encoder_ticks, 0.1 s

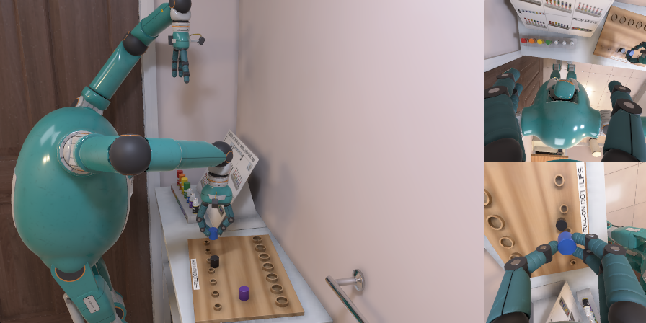R joints 85 99 -83 118 -77 79 53, 347 -386 129, -6 2 -100, -95 30 6, 16, tips 0 -17 145, 12 17 146, -12 16 146. L joints 148 37 -84 62 -42 114 -24, 339 -4 528, 0 0 -100, 0 -100 0, 126, tips 0 75 145, 12 -74 147, -12 -74 147. Torso joints 486. Base. Camera 30 -1487 723, 32 89 -32, 94 -33 3
3016,3175,1106,3390,1176,2944,2648,16,0,-17,145,12,17,146,-12,16,146,3730,2465,1091,2749,1571,3343,1775,126,0,75,145,12,-74,147,-12,-74,147,486,0,0,2048

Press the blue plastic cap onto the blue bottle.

3057,3088,1108,3438,1166,2951,2758,2,0,5,135,12,-1,139,-12,-1,139,3731,2465,1092,2750,1571,3343,1777,126,0,75,145,12,-74,147,-12,-74,147,486,0,0,2048
